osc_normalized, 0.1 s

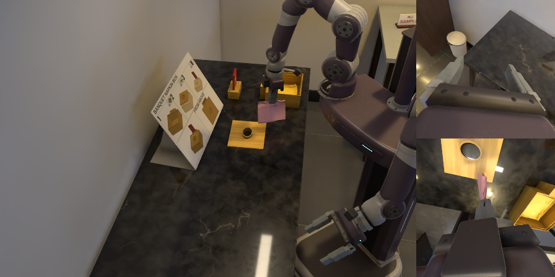R 183 -399 147, 2 -1 -100, -29 -96 1, 2. L 484 241 173, 80 -25 -55, -26 -96 6, 94. Base. Camera 1051 730 1226, -33 -66 -67, -87 49 -5

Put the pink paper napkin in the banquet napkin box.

[-0.094, -0.058, 0.001, 0.000, -0.001, -0.120, 0.99, 0.000, 0.000, 0.000, 0.000, 0.000, 0.000, -1.00, 0.000, 0.000, 0.000]
